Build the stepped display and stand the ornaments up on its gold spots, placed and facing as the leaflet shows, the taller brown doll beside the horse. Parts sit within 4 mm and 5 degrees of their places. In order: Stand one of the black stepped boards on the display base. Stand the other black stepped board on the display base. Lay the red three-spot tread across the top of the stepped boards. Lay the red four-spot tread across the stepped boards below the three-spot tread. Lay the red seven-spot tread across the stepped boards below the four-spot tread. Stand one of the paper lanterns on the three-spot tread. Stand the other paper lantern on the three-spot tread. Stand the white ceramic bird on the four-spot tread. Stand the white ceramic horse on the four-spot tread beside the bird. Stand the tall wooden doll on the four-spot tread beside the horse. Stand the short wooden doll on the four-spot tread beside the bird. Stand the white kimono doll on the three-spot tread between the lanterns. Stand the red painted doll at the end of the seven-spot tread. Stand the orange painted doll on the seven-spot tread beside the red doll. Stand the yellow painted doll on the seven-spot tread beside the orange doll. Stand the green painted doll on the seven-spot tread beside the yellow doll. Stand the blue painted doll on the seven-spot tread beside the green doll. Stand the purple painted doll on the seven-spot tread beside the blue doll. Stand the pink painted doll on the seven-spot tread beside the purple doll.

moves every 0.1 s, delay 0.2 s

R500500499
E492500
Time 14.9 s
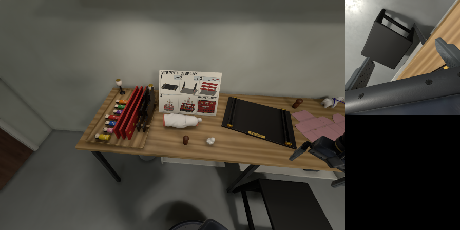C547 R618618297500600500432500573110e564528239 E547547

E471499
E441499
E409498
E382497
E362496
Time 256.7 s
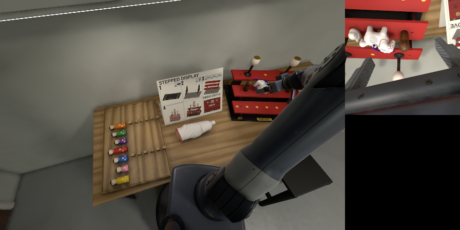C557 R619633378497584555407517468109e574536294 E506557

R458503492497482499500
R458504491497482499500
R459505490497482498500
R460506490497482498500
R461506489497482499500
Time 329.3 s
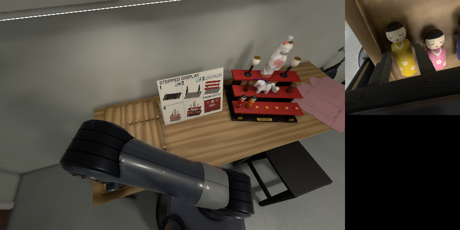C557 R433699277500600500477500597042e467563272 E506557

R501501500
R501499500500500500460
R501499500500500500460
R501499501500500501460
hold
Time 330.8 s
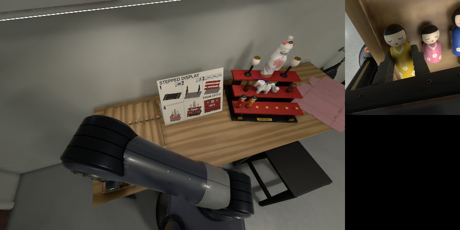C557 R434692278499600500477500597031e471557272 E506557

R530465518496504507500
R535467520497505507500
R538470521499505508500
R540474523500506508500
R541478523500506507500
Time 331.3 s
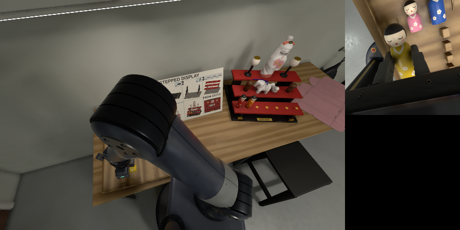C557 R448674286487599494483504599031e491540277 E506557

R544480523501507506500
R545483522502508505500
R545487522503508504500
R547489524503508504500
R547490524503509504500
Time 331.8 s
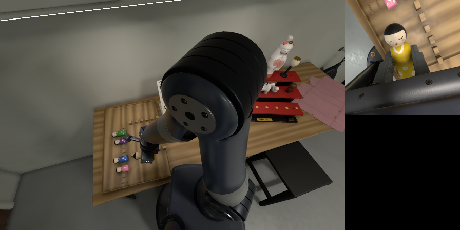C557 R473661300472596499498501600031e519527279 E506557

R548491524503510504500
R548493524503510504500
R547494524503510505500
R547494525504511505500
R547493526505511506500
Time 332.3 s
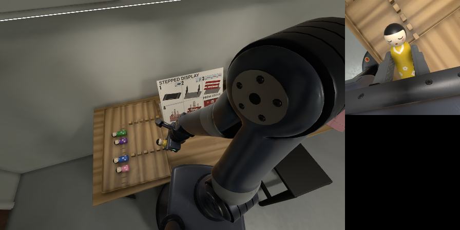C557 R498656314464593509516496599031e535524277 E506557

R547493526506511506500
R548492526506512507500
R548491525507512507500
R548491524509512507500
R549491523510512506500
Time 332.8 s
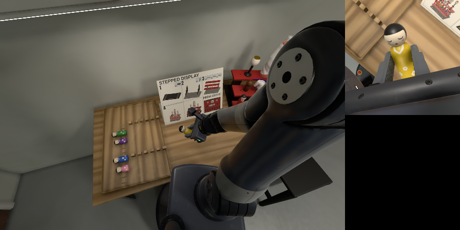C557 R521652326457587525535491593031e544524278 E506557

R551490523510513506500
R550489521511513506500
R551489521511513506500
R551490521511514505500
R551490521511514505500
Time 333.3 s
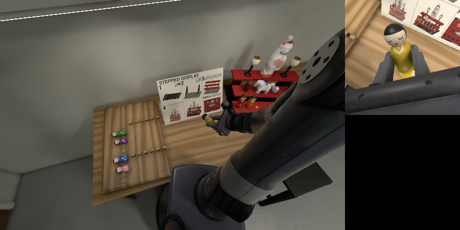C557 R548647338456574550558481579031e556526281 E506557

R552490521511514505500
R552491521511513506500
R551493522511513506500
R551494523511513506500
R550495524510513506500
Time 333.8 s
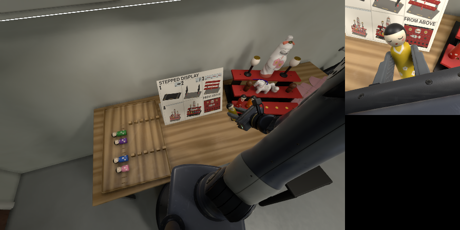C557 R576642350465557574578474557031e572531284 E506557

R549497525510513507500
R548499526511513507500
R547500527511512507500
R547503528511512508500
R546506529511512509500
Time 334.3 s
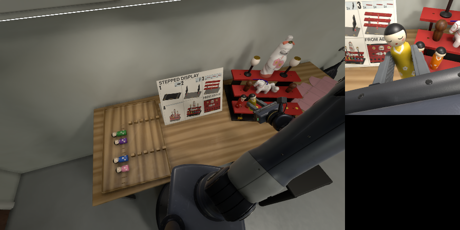C557 R604640364479537590592476532031e588541290 E506557

R544510529512511510500
R541515529512510510500
R537522528511509509500
R531529526510508509500
R522535521509507508500
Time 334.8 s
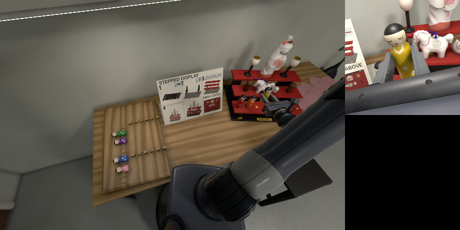C557 R629644380494514599599489508031e603560300 E506557

R514538515507505506500
R506536508
R501531503501501501500
R499523501
R498517500
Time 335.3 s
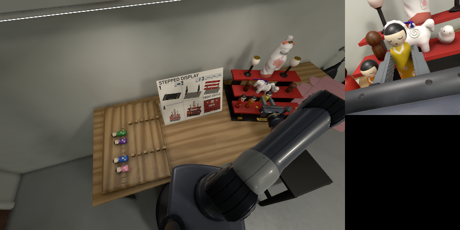C557 R640665390503500600600500497031e612588310 E506557

R498508499
hold
hold
hold
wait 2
R498499499
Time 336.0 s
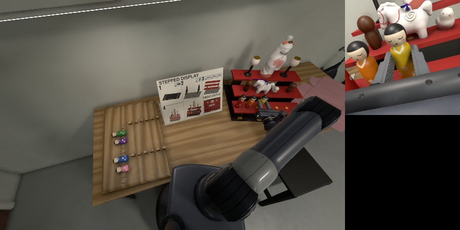C557 R640671390504500600600501496031e613593311 E506557

hold
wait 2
R500502500500499500500
R499506501
R499508500
R499507500
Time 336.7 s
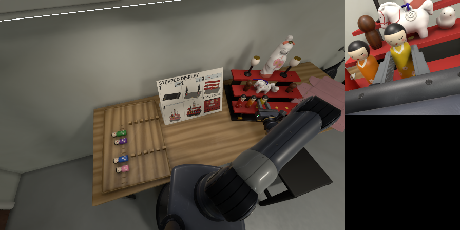C557 R640671390503500600600501497031e613593311 E506557

R500504499
hold
hold
hold
R499499500500500500511
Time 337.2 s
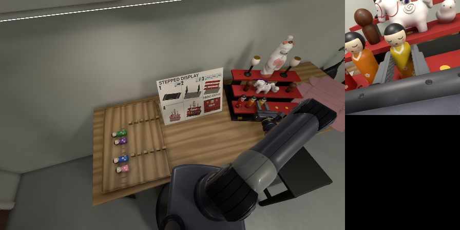C557 R640675390503500600600501497031e614596311 E506557

hold
hold
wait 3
R499499491
R499499482
R499499472
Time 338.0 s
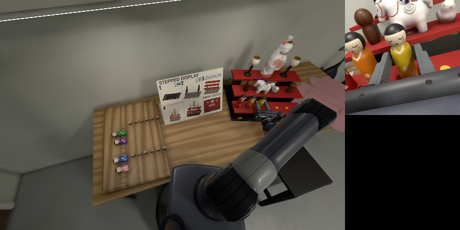C557 R640674390503500600600501497042e614596311 E506557

R497499464
R491498458498498498500
R482497455494495496500
R470494458491492494500
R459492464489489493500
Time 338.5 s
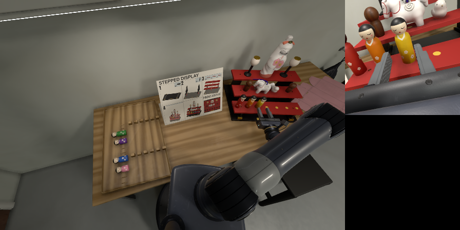C557 R637674372501503600600499499042e619589300 E506557

R452490470489487493500
R449489475489486493500
R447489479489485493500
R445489482489484494500
R444489485490484495500
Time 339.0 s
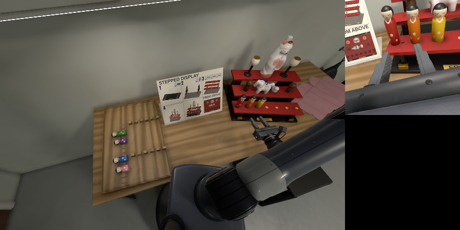C557 R617670355484521596598489518042e616574293 E506557

R443489488490484495500
R443489492490484495500
R443490494489484496500
R443492496489484496500
R444492498490484496500
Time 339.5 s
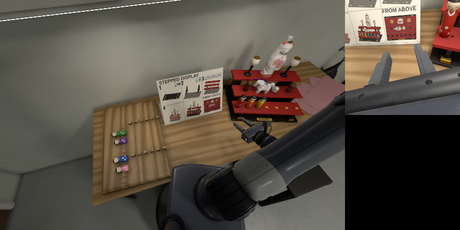C557 R587664348462541583587486547042e603556294 E506557

R444493499489485496500
R445494498489485496500
R445494498489485496500
R445495498490486496500
R445496497490486495500
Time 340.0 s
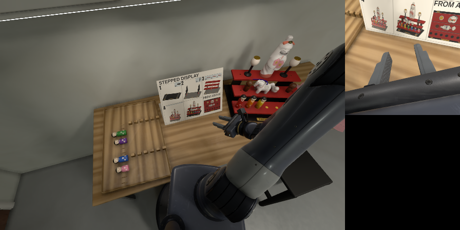C557 R556660346445560558568492573042e580542301 E506557

R446496496490486494500
R447495495491486493500
R448496494492486492500
R448496494493486491500
R447495495495486491500
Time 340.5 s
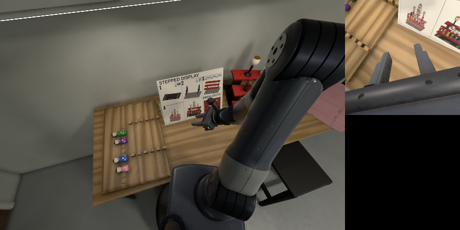C557 R526658345441575530546501589042e555534302 E506557

R448494495497487491500
R448493496498488491500
R449492498499489492500
R449493499500489493500
R449493499501490494500
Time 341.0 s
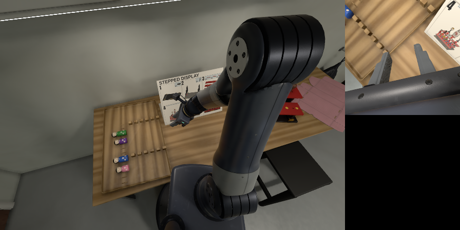C557 R498656342451587509523503597042e535531297 E506557

R448493498502490494500
R448494498502491495500
R448496498501491495500
R449497498501491495500
R449499498502492494500
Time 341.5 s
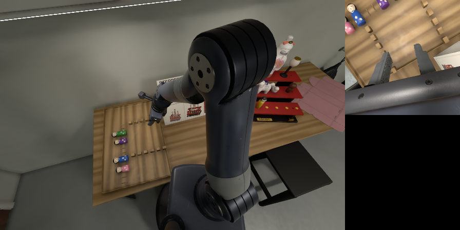C557 R466652341462593502502499600042e517533295 E506557

R450502498502493493500
R449505498501492492500
R450510499501493491500
R453514501502494489500
R457520502502494487500
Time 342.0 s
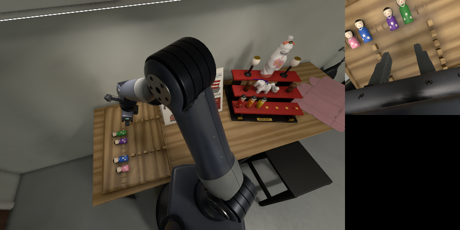C557 R440653340474597500487497599042e502541297 E506557

R460525503502495485500
R466529503503497484500
R474531504504498484500
R483533504504499484500
R491534503503501485500
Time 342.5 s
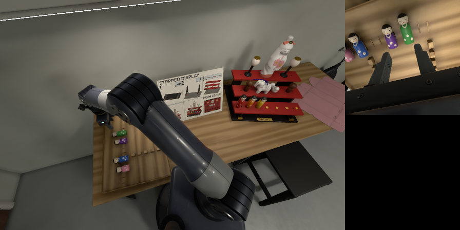C557 R415667341504600502477499597042e474570301 E506557

R499534502502501489500
R505531503501500494500
R506523502501500498500
R505516501
R503507500
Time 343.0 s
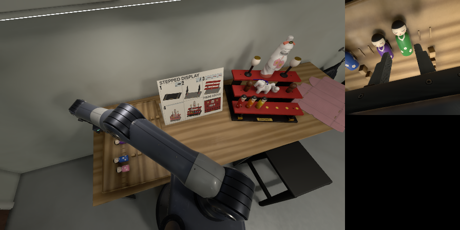C557 R413685343525597506477500597042e465593303 E506557

hold
hold
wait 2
R501499499
R502499499
hold
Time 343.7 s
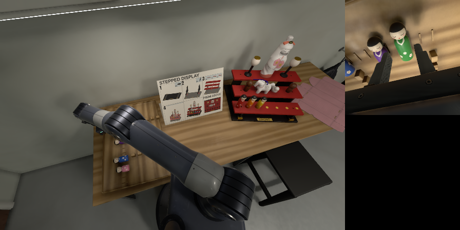C557 R414688343525597507477499597042e465593303 E506557

hold
hold
R503505500
R505511500499500500500
R506516500
R506518501
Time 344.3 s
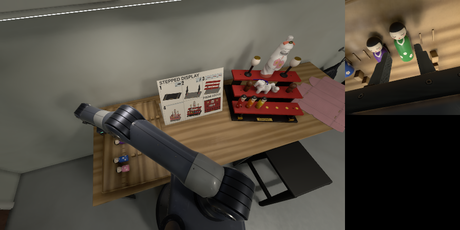C557 R415690343525597506477500597042e465593303 E506557

R506518501
R506516501
R504511500
R503508500
R502504500
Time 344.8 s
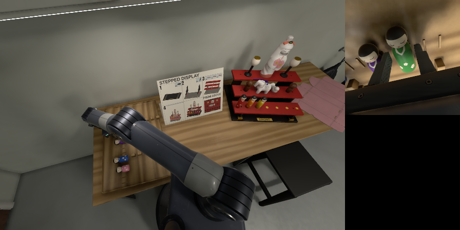C557 R417699344525597506477500597042e465598304 E506557

hold
R501499499
R501499499500500500460
R500499499500500500460
R500499499500500500463
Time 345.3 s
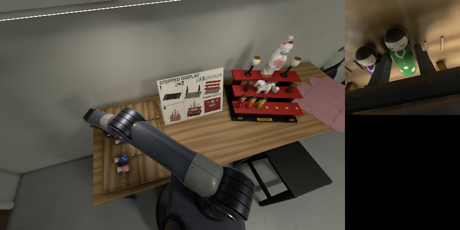C557 R418701344525597506477500597037e465599305 E506557

hold
R501499500
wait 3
R501491499
R501483500
R503476501
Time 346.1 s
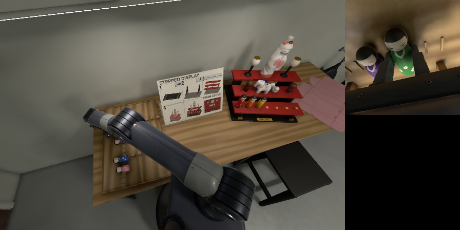C557 R418701344525597505477501597031e465599305 E506557

R505472502500501501500
R511467505499502502500
R519464509499504503500
R529463513499505504500
R535466514499506505500
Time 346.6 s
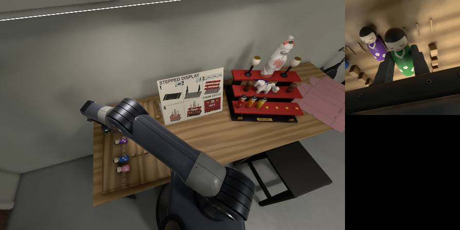C557 R421686346523597504479501598031e468587305 E506557

R540470514499507506500
R544473513499508506500
R547475511500508506500
R548478509500508506500
R548481507500509506500
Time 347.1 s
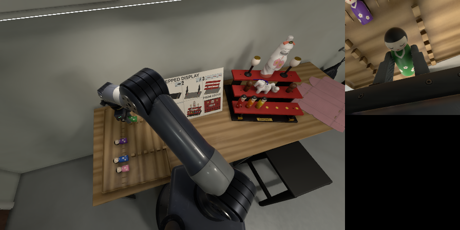C557 R441669354512599501492500600031e484564308 E506557

R550482506500509506500
R551484505501509506500
R551486504501509507500
R551487504502509507500
R552488505502509506500
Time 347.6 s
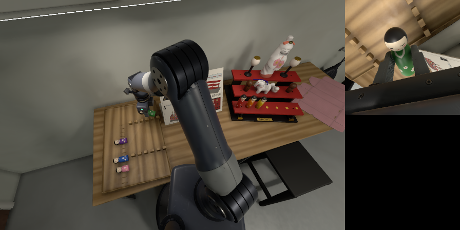C557 R468660358500600501509499600031e504546308 E506557

R551489505502509506500
R552490507503509506500
R552491509503509506500
R552491510504509507500
R551491511505509507500
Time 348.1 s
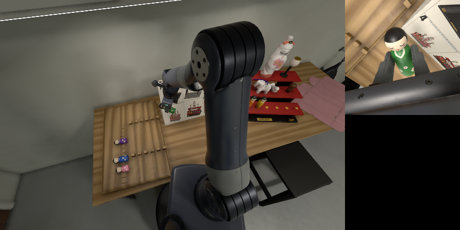C557 R496654362488599506526497596031e523536304 E506557

R552492512505509507500
R552492513505509506500
R551491512506509506500
R551490510508510507500
R553490509509510507500
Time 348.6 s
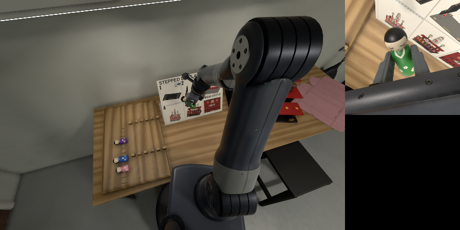C557 R527649369476595519545493589031e542532300 E506557

R554490508510511506500
R552489506510512505500
R553488506510512504500
R554489505511513504500
R554490505511513504500
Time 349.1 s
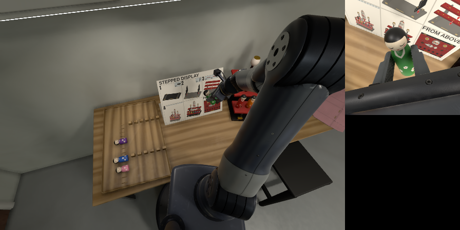C557 R553644374471587540562485577031e553531296 E506557

R553490505511514504500
R554490506511514505500
R555491506510514505500
R555492507510515505500
R553493508511515505500
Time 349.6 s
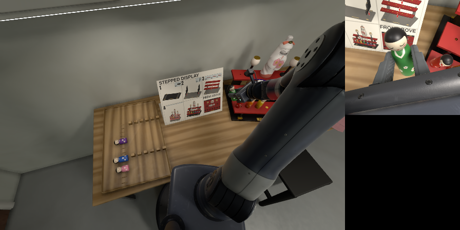C557 R583639377477574563581478555031e564532293 E506557

R555494509511514506500
R555495510511513507500
R555497510511513508500
R554500509511512508500
R553504509512512508500
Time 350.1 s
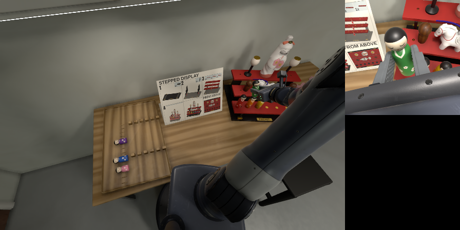C557 R616636383489556582595482525031e582540295 E506557

R553508508512511508500
R551514507512510507500
R548521505512509507500
R541529504510507506500
R535537503508506505500
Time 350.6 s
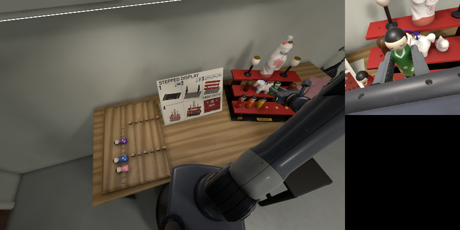C557 R642641387498538593600493505031e597553299 E506557

R524542502506504504500
R514543501504503503500
R506539500
R501533499501500500500
R499523499
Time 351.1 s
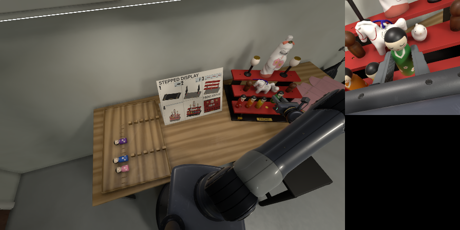C557 R657662388504527596600501496031e612577303 E506557

R499516499
R499508499
hold
hold
hold
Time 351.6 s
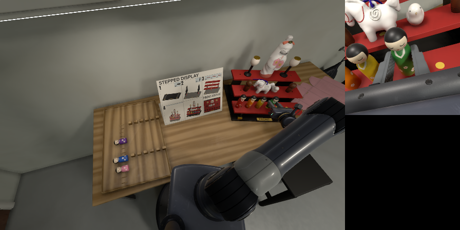C557 R657672388503526596600501496031e615587305 E506557

hold
hold
R498499500
hold
hold
R499499499
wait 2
R499502500
R498506501501500500500
R498508501
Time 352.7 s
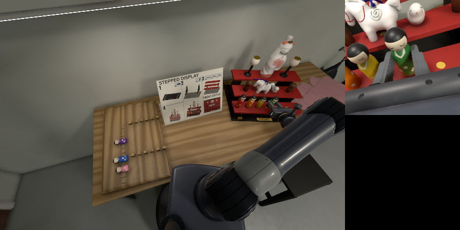C557 R656672388503526596600501496031e615587305 E506557

R499508500
hold
hold
hold
R499500500500500500511
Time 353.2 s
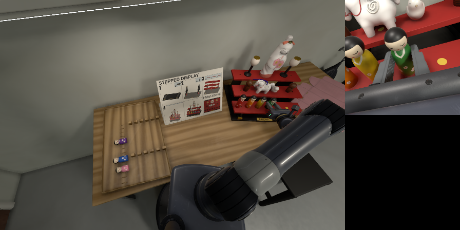C557 R656676389503525597600501496031e616590306 E506557

R499499500
hold
hold
R499499499
hold
hold
